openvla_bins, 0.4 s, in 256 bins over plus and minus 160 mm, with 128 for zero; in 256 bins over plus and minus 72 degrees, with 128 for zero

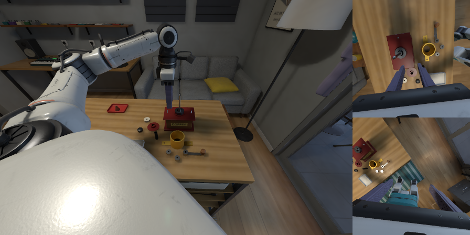R 247 -9 115, 0 74 67, 68 49 -54, 128. L -31 -71 553, 0 74 68, -2 68 -74, 45. Base. Head 47 42. Camera 506, 0 -74 -67

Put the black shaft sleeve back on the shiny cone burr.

128 128 128 128 128 128 255 89 191 138 128 128 128 61 128 128 128 128 128
